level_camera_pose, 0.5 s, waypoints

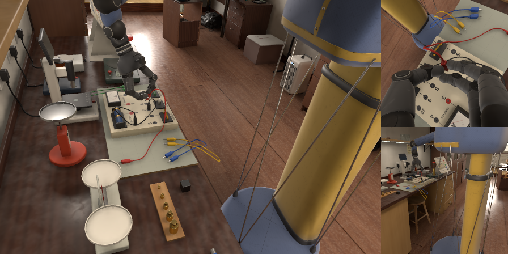R -123 544 927, 44 89 -15, -64 19 -74, 0, tips 0 -12 161, 15 13 160, -15 0 157. Base. Camera 1431, 5 59 81, 100 -9 0
R469636482544589485436519426000t500500500i500500500m500500500 B500500500

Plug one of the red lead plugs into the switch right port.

R470648482567562459432529433000t500517489i500479488m500494495
